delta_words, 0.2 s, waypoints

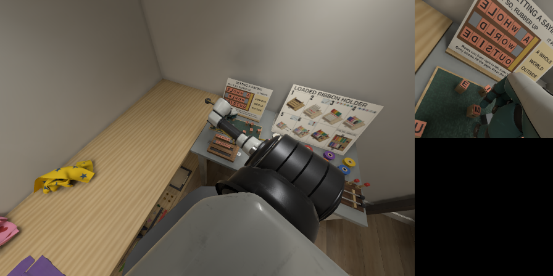R 120 664 596, -1 100 -1, 59 1 80, 13, tips 15 27 124, 15 67 126, 6 43 74, -10 41 66, -21 39 59. Base. Head -44 55. Camera 737, 0 82 57, 100 0 0

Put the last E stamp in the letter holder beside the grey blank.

R left 2 down 4 away 48 cw 3 close 1t500500500i500499500m500500500r500500500l500500500 B500500500 E501500
